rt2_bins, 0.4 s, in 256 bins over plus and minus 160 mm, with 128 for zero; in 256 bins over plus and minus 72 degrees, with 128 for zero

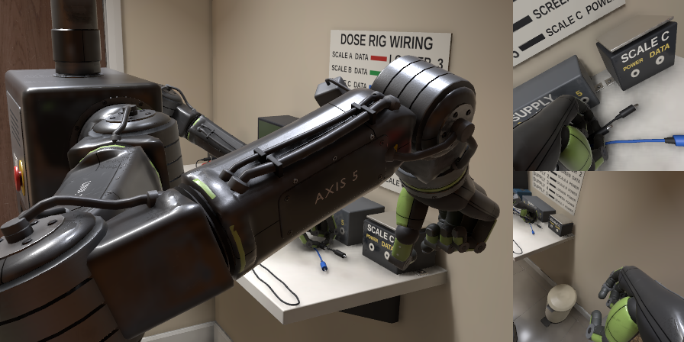R 280 -421 261, 0 23 -97, 96 26 6, 10, tips 18 29 106, 17 65 108, 6 43 74, -10 40 66, -21 39 60. L 569 187 -2, 6 -22 -97, -100 -1 -6, 0, tips 18 -37 105, 19 -56 108, 6 -44 63, -10 -42 57, -22 -41 51. Base. Camera -129 -841 504, 44 86 -25, 89 -46 1

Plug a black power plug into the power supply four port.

0 128 128 128 128 128 128 228 128 128 128 128 128 128 128 128 128 128 128 128 128 128 128 123 133 163 129 128 130 255 128 128 128 128 128 128 128 128 128 128 128 128 128 128 128 128 128 128
